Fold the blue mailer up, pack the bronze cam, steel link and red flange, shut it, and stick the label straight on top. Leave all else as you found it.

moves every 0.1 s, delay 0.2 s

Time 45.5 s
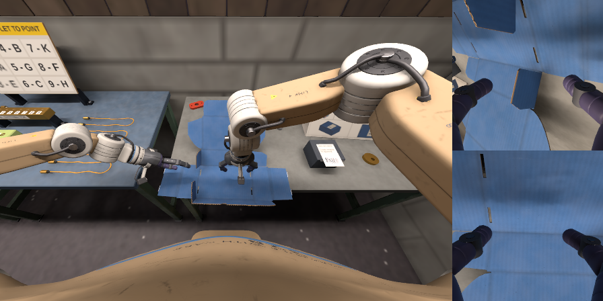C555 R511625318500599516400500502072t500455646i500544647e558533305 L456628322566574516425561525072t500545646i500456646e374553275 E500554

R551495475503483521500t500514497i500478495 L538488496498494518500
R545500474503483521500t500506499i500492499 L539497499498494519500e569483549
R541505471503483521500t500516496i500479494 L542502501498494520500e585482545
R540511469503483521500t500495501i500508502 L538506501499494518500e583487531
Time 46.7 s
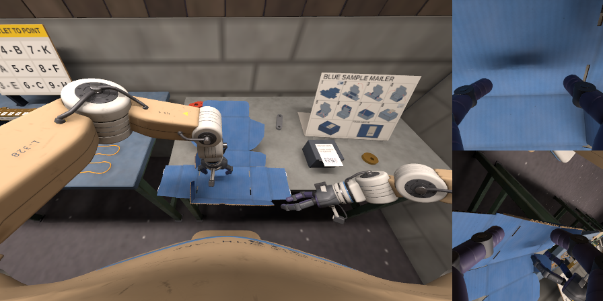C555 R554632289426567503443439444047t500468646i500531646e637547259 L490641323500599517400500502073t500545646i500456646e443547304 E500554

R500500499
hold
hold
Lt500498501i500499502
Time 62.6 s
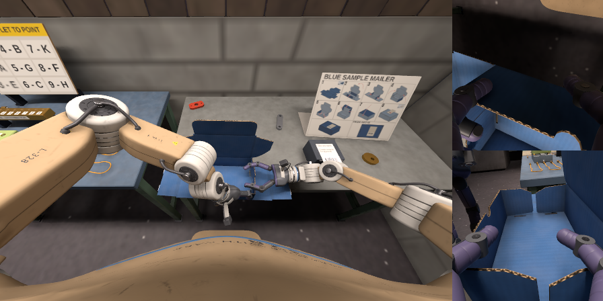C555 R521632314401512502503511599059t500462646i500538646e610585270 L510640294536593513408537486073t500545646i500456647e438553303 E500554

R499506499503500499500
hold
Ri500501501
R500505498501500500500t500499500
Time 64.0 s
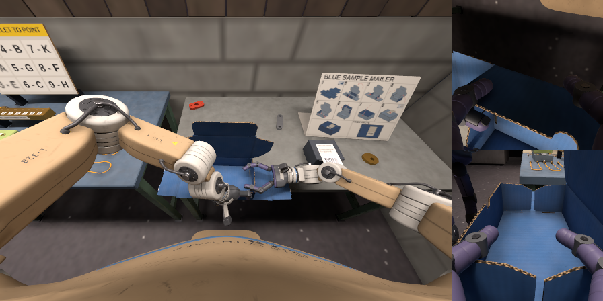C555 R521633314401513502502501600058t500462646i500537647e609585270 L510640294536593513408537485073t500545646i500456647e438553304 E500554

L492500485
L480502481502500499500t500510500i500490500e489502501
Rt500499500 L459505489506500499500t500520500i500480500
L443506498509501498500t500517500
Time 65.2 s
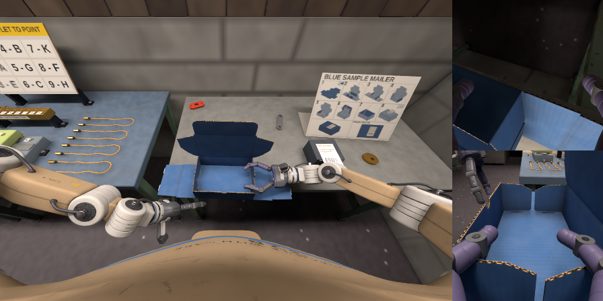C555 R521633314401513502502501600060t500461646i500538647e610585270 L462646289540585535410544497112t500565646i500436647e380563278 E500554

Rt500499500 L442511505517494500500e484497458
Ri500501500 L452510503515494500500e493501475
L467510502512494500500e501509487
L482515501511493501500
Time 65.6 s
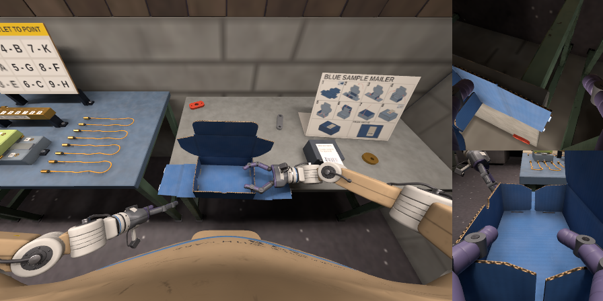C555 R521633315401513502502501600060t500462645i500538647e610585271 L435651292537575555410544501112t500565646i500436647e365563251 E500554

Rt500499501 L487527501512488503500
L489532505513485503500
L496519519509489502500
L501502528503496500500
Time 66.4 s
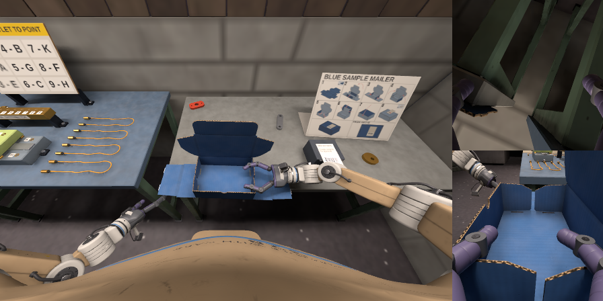C555 R521633315401513502502501600060t500461646i500538647e610585271 L422661302523559577410542495112t500565646i500436647e373577249 E500554

L513465503495508486500t500491501i500511502
Rt500499499 L520468501492507484500t500483502i500524502
Ri500500501 L525470501490508485500t500473500i500539498
L527472501488511487500t500476498i500533495
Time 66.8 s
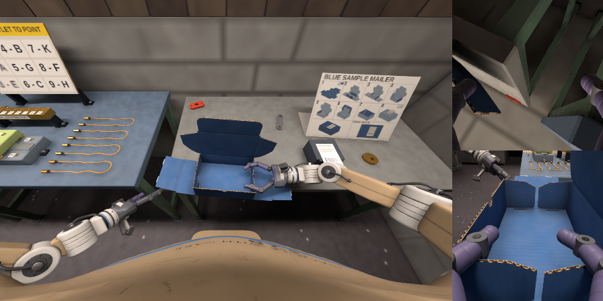C555 R521633315401513502502501600059t500463646i500538647e610585271 L425647304539558572416554502104t500561646i500441648e365563249 E500554

L529474501487513488500t500512498i500478497
Ri500499500 L531476501486514489500t500516499i500466499
Rt500499501 L536478501485515491500t500517499i500457497
Rt500499501 L540481502485516492500t500500499i500477496
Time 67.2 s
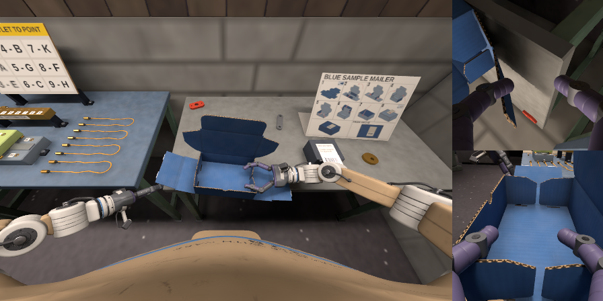C555 R521633315401513502502501600060t500462646i500539647e610585271 L436636304559559555428570503048t500539647i500475646e361553249 E500554

Ri500499499 L540486504487515494500t500501500i500483496
L539491505490513495500t500499500i500492498e516503539
L537495506491512496500i500496499e519505539
L534496506492510498500t500497500i500507502e521506536
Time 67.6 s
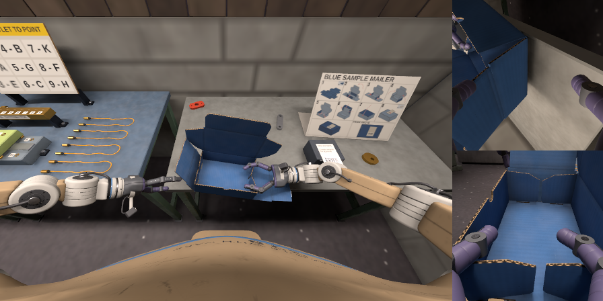C555 R521633315401514502502501600060t500461646i500538647e610585271 L452628305575559528438578502099t500553646i500438644e364551258 E500554

Rt500501500 L526498506495507499500t500501500i500509503
Ri500499500 L517501505497504501500t500495501i500520505
R498503497t500505499i500493500 L511501503t500496501i500515504
Rt500510498i500484498 Lt500495500i500515503
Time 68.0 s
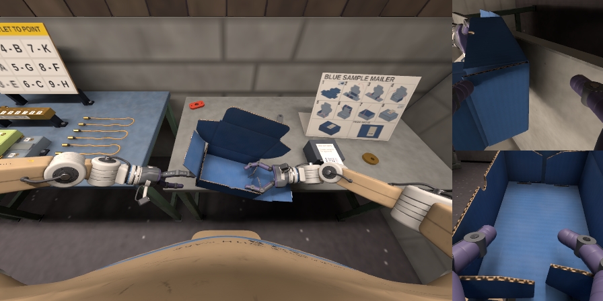C555 R522634315401514503503500600063t500460646i500539646e610585270 L464627307582557511443582502097t500552646i500438644e371553271 E500554

Rt500516497i500475496 Lt500497500i500513502
Ri500480497 Lt500497500i500513502
Rt500504500i500496500 Lt500497500i500514502
Rt500497501i500507502 L508504499t500497500i500515502
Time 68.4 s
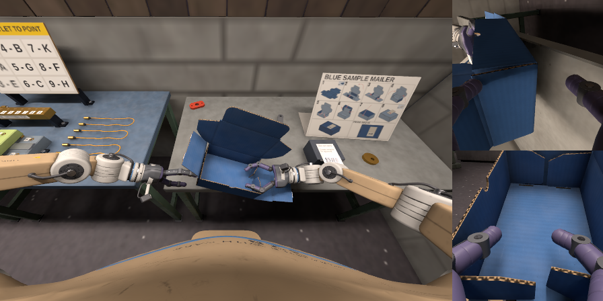C555 R522634314401514502503500600043t500468644i500528645e611585270 L466626308583555509444583503085t500547646i500445646e372553272 E500554

Rt500495502i500510503 L511504501499501504500t500497500i500516501
Rt500495501i500509501 L516505503498502505500t500496500i500517501
Rt500497501i500507501 L518506504498502509500t500496500i500518501
L516506505498501512500t500496500i500519500
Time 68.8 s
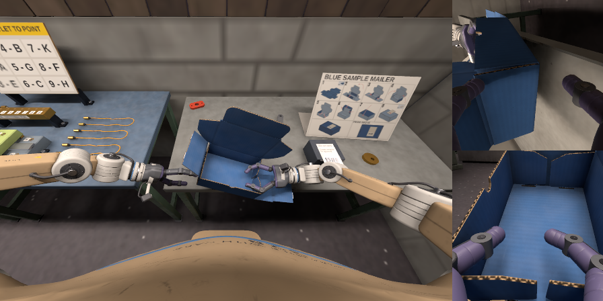C555 R522634314401514502502501600042t500468645i500526645e611585271 L467626308583554509445584503079t500543646i500448647e373554273 E500554

Rt500498501i500504501 L513503506499501513500t500490498i500523497
L512503505500501515500t500487498i500514497
Ri500503500 L512505506500501520500t500494499i500503499
L512506506501500525500t500504501i500489503
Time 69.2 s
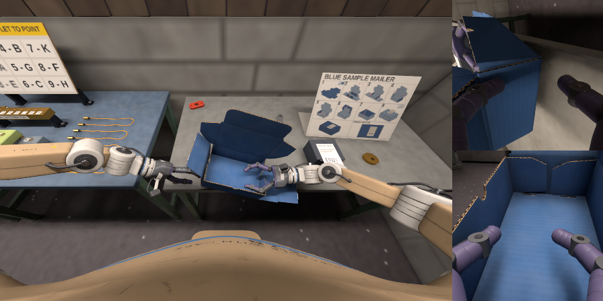C555 R521634314401514502502501600052t500464646i500533646e610585270 L471628311577563506436577502049t500537646i500472645e377553279 E500554

Rt500499500 L512506506502499527500t500510501i500481503
L512507505502499528500t500505501i500484503e556478540
R499498498 L510508504502499528500t500503500i500485501
R499496498 L508508503503500527500t500499500i500489501
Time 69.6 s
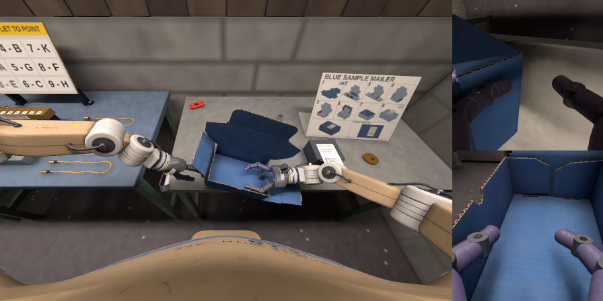C555 R522634314401514502502501600056t500463646i500536646e610585270 L474631313554584507416554503045t500535646i500473645e390548292 E500554

R498495498 L506508501502500525500
R498494498t500499500i500502500 L504509501502499522500i500498500
Rt500498500 L501511500502499517500t500491499i500515498
Rt500499500 L498512499501500512500t500482496i500529493
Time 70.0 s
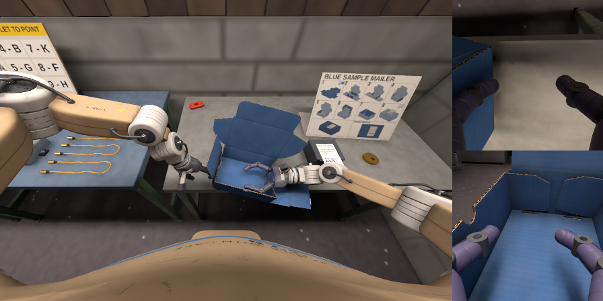C555 R521633314401513502502501600056t500463646i500536646e610585269 L475635315519598509402519503059t500537646i500462647e414541304 E500554

L497510499t500473491i500541485
L497508500501500503500t500474491i500536485
L497507499t500510504i500485506
L496506498t500515507i500477511
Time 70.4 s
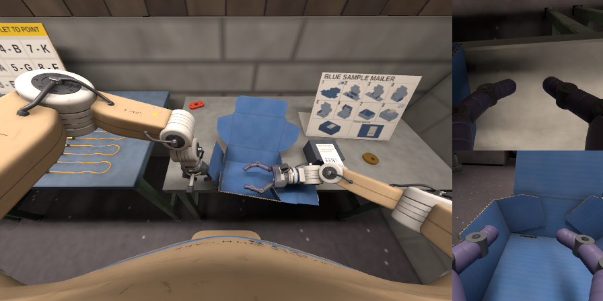C555 R521633313401513502503501600059t500462646i500537646e610585269 L474641315502599510400502503014t500519642i500488640e427542305 E500554

L496506499i500478509
L497505500500500500500t500501501i500494502
L497502499t500497500
Lt500521501i500503500
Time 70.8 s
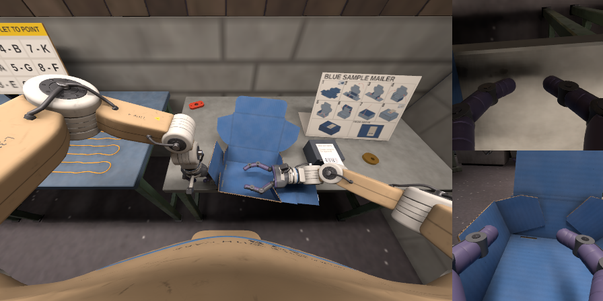C555 R521633314401513502503501600059t500462646i500537646e610585269 L473644315501599511400500503030t500525646i500478646e428545305 E500554

L497498499t500513500
Lt500497499i500504500
L498498499i500504500
L497498499t500488500i500504500
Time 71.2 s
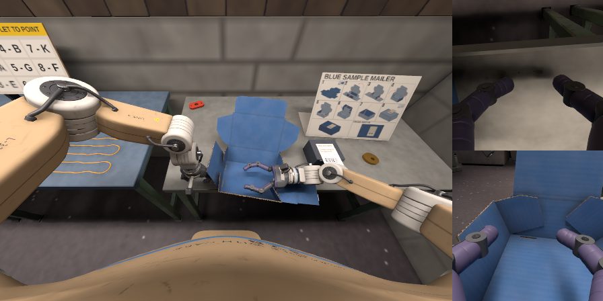C555 R521633314401512502503501600059t500462646i500537646e610585269 L472644315501599511400500503042t500538647i500479646e427545305 E500554

Lt500488500i500504500
L497498499t500497499i500506498
Lt500488495i500521491
L498498499t500496500i500504500
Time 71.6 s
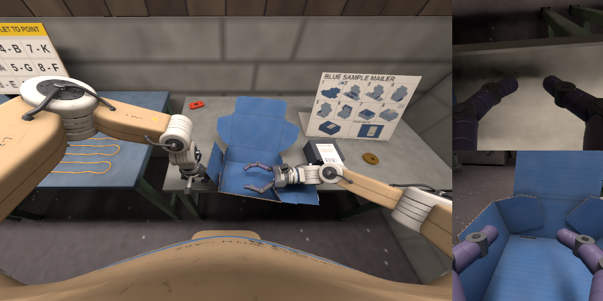C555 R521633314401513502503501600059t500462646i500537646e610585269 L471644315501599511400500503022t500522646i500483646e426545305 E500554

Lt500499502i500499503
Lt500501503i500496505
L499499499t500497501i500501502
Lt500495500i500504500
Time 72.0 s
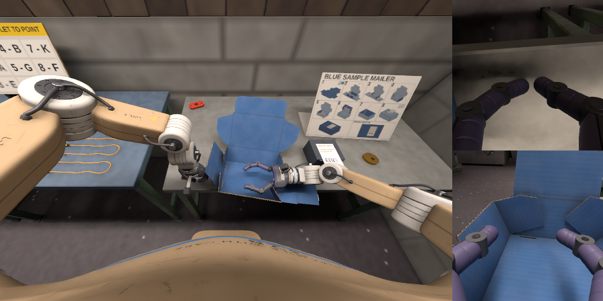C555 R521633314401513502503501600059t500462646i500537646e610585269 L471644315501599511400500503007t500515645i500492645e426544305 E500554

Lt500495500i500505500
Lt500495500
Lt500495500
Lt500495500
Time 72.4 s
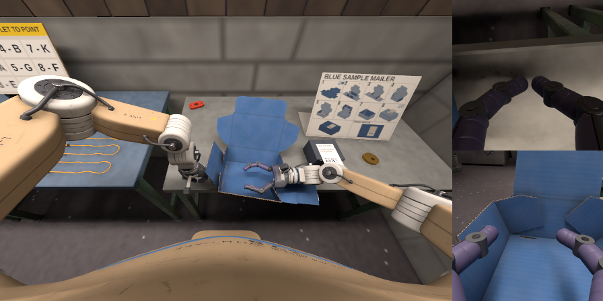C555 R521633314401513502503501600059t500462646i500537646e610585269 L471644315501599511400500503001t500511646i500494647e426545305 E500554

Lt500492496i500513494
Lt500490495i500515492
Lt500497498i500506497
hold
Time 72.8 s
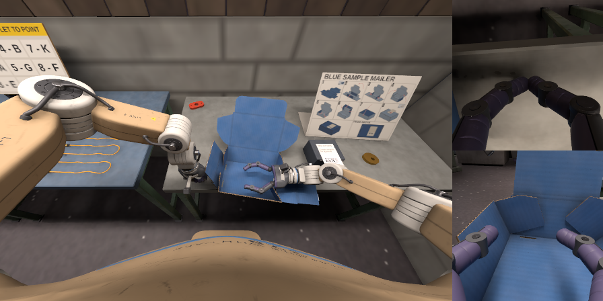C555 R521633314401513502503501600059t500462646i500537646e610585269 L471644315501599511400501503000t500507646i500495647e426545305 E500554

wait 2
Lt500497499e497506499
Li500505498e493516497
Le493520496
R501495499 L496495499501501500500t500498498i500504498e489515496
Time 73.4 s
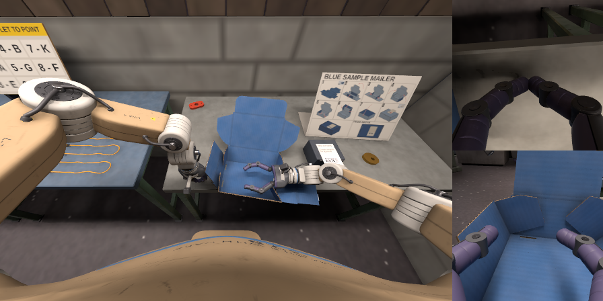C555 R521633314401512502503501600059t500462646i500537646e610585269 L471644315501599511400501503000t500508646i500495647e425545305 E500554

R509481499 L486478499503505497500t500508500i500493500e474491498
R516469499 L477462499505510495500t500524501i500474501e459472497
R521470498500502500500 L477457499505512494500t500531500i500464500e457470493
R525477499500503500500 L482458500504511494500t500525500e462471491
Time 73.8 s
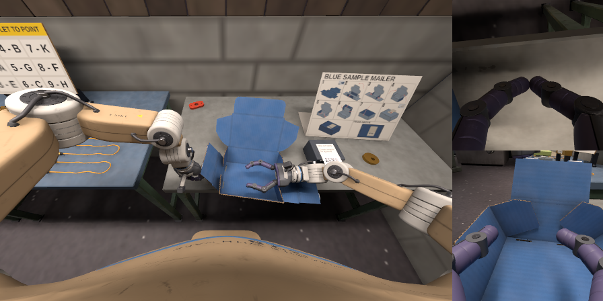C555 R524628314401513503503501600059t500462646i500537646e613584268 L467638315505599513400504509004t500513646i500492647e418549303 E500554

R532482500500505499500 L492456503504511494500t500513499e471472491
R539485501500506499500 L501454504504511495500
R542486501501507499500 L507458505504510495500
R538488500501507499500 L509468504503509495500t500499500i500499500
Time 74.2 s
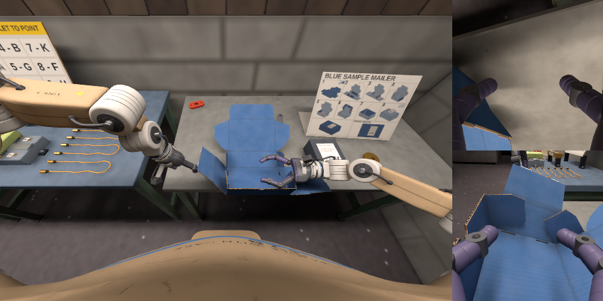C555 R537618314401515509509501600059t500462646i500537646e624577261 L462618317516597519404511526065t500542646i500460647e402536300 E500554

R523492500 L510477504503507496500t500499500
R505497499 L512487503503505497500
L519494504503506497500
L527498505503508496500
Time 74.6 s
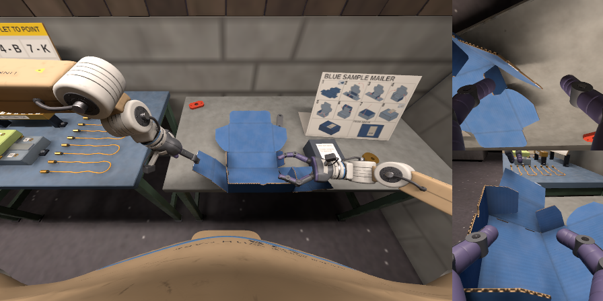C555 R549615315403516516516500599059t500462646i500537646e631570254 L466606319525594522409515538066t500542646i500459647e398528298 E500554

L538500505504510495500
L546501506505511493500
L548503507506511493500
R499498499 L547505508506511494500
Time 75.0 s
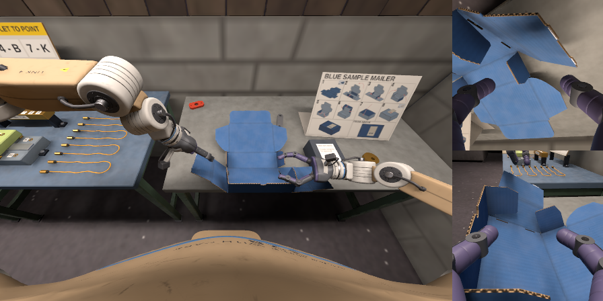C555 R549615315403516516516500599059t500462646i500537646e631570254 L481606322533592522416518550066t500542646i500459647e404530301 E500554

L544513506504508498500
L540521505503504503500
L539527505503501506500
L538532505503500508500
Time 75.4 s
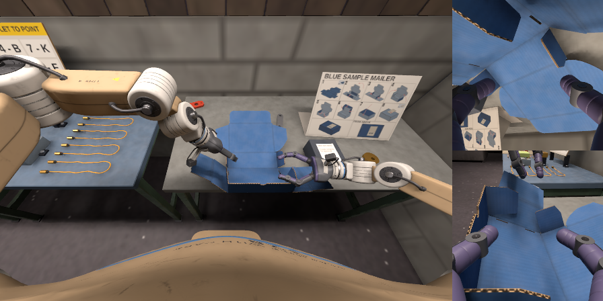C555 R549614315403516516516500599059t500462646i500537646e631570254 L501610325540589523424519562066t500542646i500459647e417536305 E500554

L532537503502500508500
L524540502502500508500
L516546501502499508500
L509546500503499507500
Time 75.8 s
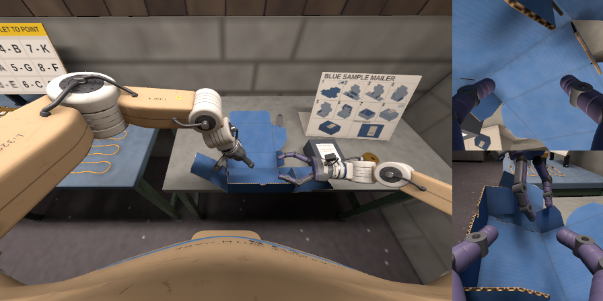C555 R549615315403516516516500599059t500462646i500537646e631570254 L516626328530592524423508564066t500542646i500459647e441542305 E500554

L504542500502500504500
L500534499
L498519499
hold
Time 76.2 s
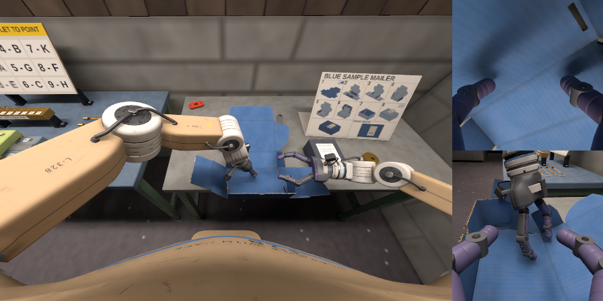C555 R549615315403516516516500599059t500462646i500537646e630570254 L519645329522594526423501564066t500541646i500459647e456553299 E500554

hold
hold
L491503500i500500501
L485503501
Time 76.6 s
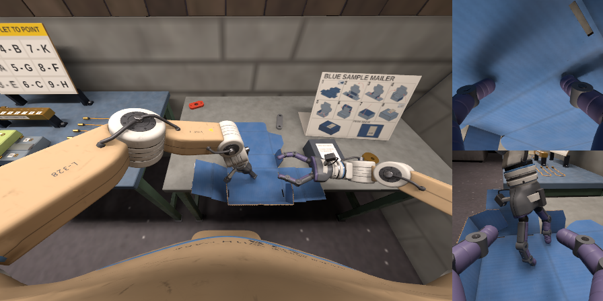C555 R549615315403516516516500599059t500462646i500537646e631571254 L520647329523594527423501564066t500541646i500459646e457556298 E500554

L481503501t500502501
L481503501i500503500
L486503500i500505500
Lt500505500i500505500
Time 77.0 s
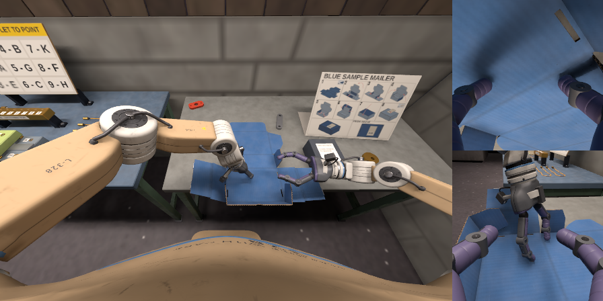C555 R549615315403515516516500599059t500462646i500537646e630571254 L516647329523594527423501564067t500539646i500455647e452556299 E500554

Li500505500
Lt500506500
hold
L496503499i500504500
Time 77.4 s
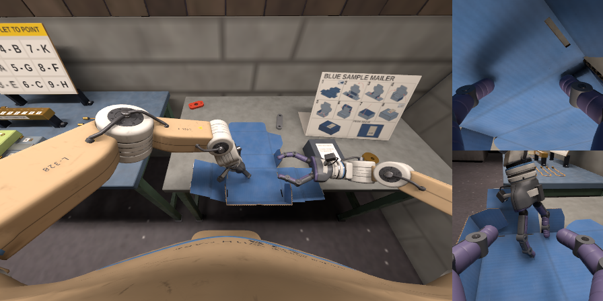C555 R549615315403515516516500599059t500462646i500537646e630571254 L514647330523594527423501564067t500541646i500458646e450556300 E500554

Lt500502501
R500499499500500499500t500497500i500504500 L497502499
R510505501499498494500t500485500i500516500 L501490494t500501501
R523513503497495487500t500472500i500527500 L507473489
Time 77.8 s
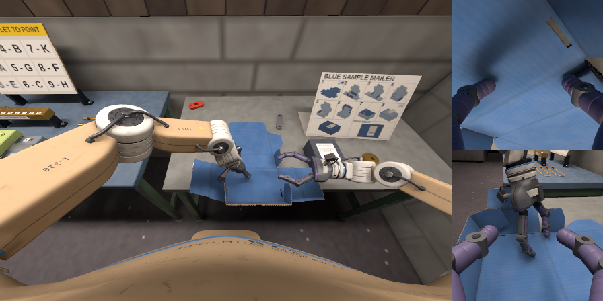C555 R549615315403516516516500599059t500462646i500538646e630571254 L514647330523594527423501564068t500543646i500459646e450556300 E500554

R530516504496494483500t500475500i500528500 L508457488t500498500i500499500
R531517504495494482500 L503451489i500498500
R526521504495494481500t500491499 L497458492t500498499
R517525505496493481500 L493471496500499501500i500498500
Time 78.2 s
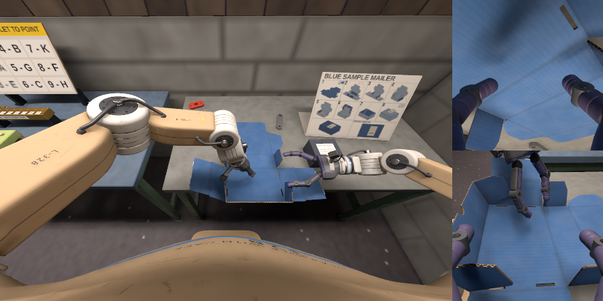C555 R559621316406534509510502599115t500434647i500566647e631566259 L517634325523594527423501564066t500543647i500461646e451550301 E500554

R511530506496493481500 L490479498498494501500
R507532506495493481500t500501500 L486484499497488501500t500503500i500496500
R503522504497495487500t500501500 L479487500495482502500e499485501
R500507501499498494500 L471489501494478502500e497479502
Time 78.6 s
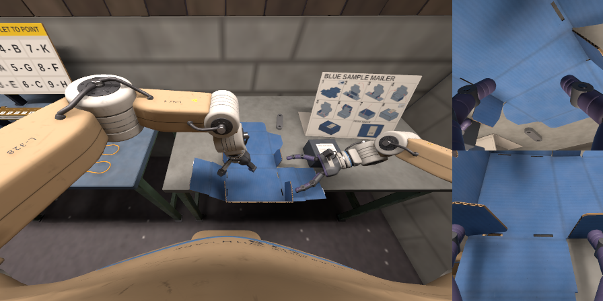C555 R567634319418558498502507600126t500428646i500570647e627562270 L514623324520594527419501559066t500542646i500459646e449542303 E500554

L467493499494476502500e494480503
Re500499501 L465498498494475503500e492484502
L464500498493475503500e491485501
L465502498493475502500e489487502
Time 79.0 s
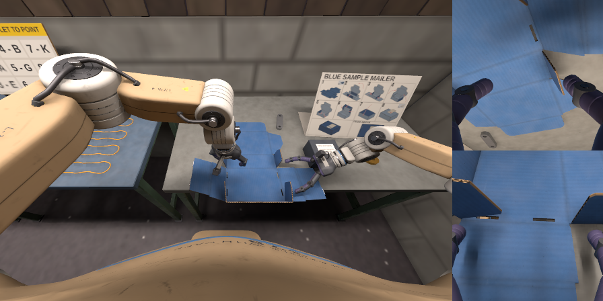C555 R568639319423564494499509600125t500429646i500570647e623562276 L501619324509597524404502528072t500545646i500456646e446535304 E500554

L475502498496483502500e493492501
L489500499
L498499498499499500500
L500498499
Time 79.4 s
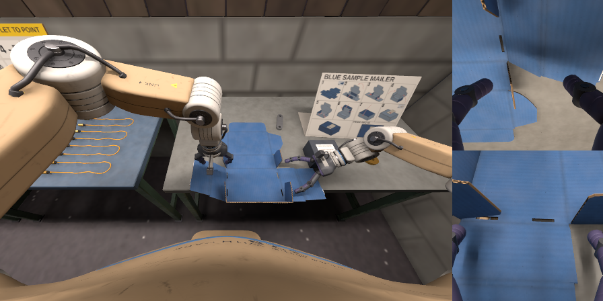C555 R568639320424564494499509600125t500429646i500570647e623561276 L490621324500598518400501499072t500545646i500456646e442530304 E500554

hold
hold
hold
hold
R499499498
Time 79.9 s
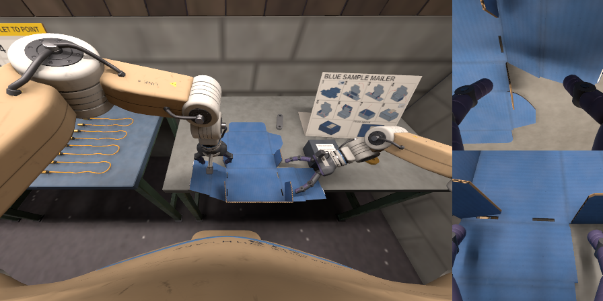C555 R568639320423564494499509600125t500429646i500570647e623562276 L490621324501598517400501499072t500545646i500456646e441530305 E500554

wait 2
R493511498500501500500
R488521498
R489518499
R493507499
R493502499
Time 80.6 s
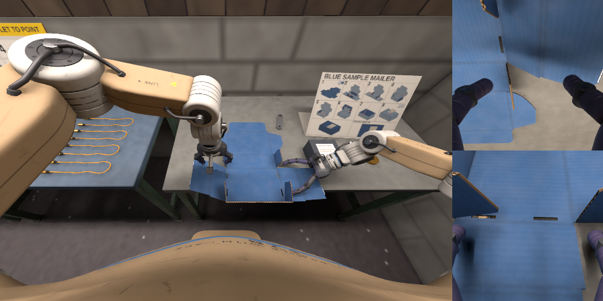C555 R566644319423564494500509600125t500429646i500570647e620565277 L490621324501598517400501499072t500545646i500456646e441530305 E500554

R490500499
R484499500
R479499501
R475498502
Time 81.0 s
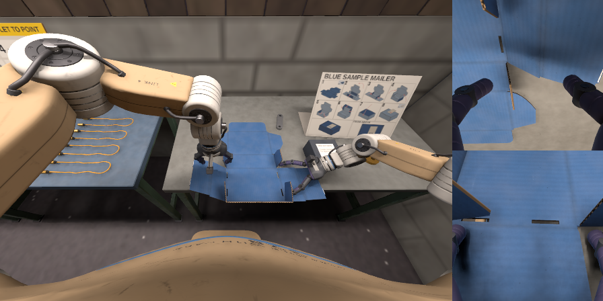C555 R563647320423564494500509600125t500429646i500570647e619567277 L490621324501598517400501499072t500545646i500456646e441530305 E500554

R474498502
R474498503
R474498503
R475498502
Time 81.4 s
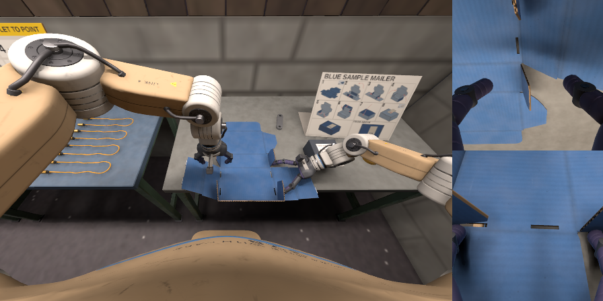C555 R553647321423564494500509600125t500428646i500571647e616569279 L490621324501598517400501499072t500545646i500456646e441530305 E500554

R475498502
R475498503
R475498503
R474498503
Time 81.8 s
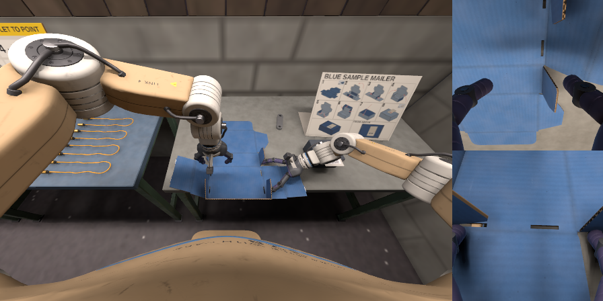C555 R542647322423564494500509600125t500428646i500571647e612572281 L490621324501598517400501499072t500545646i500456646e441530305 E500554

R477499502501499500500e486500510
R486498501
R494498499
hold
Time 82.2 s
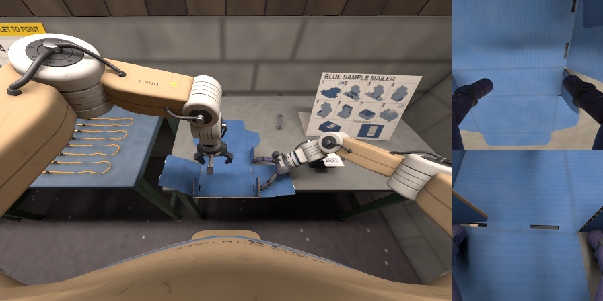C555 R532647324423564494500509600125t500428646i500571647e606573284 L490621324501598517400501499072t500545646i500456646e442530304 E500554

hold
L485501510504508500500
L471504522508516499500
L464506526509518498500
